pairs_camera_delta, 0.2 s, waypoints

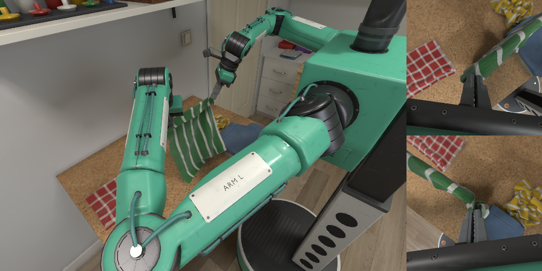R 44 -164 812, -36 72 59, -5 -65 76, 2. L -115 -45 685, 3 42 91, 100 -8 0, 3. Base. Camera 1555, -4 -75 -66

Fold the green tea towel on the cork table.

R: position x=-22 y=+1 z=+32 rotation rx=+0.5 ry=+1.0 rz=-0.4 grip=-2 | L: position x=-24 y=+3 z=+29 rotation rx=-1.1 ry=-0.7 rz=+0.0 grip=+3 | base forward=+0 left=+0 turn_left=+0.0
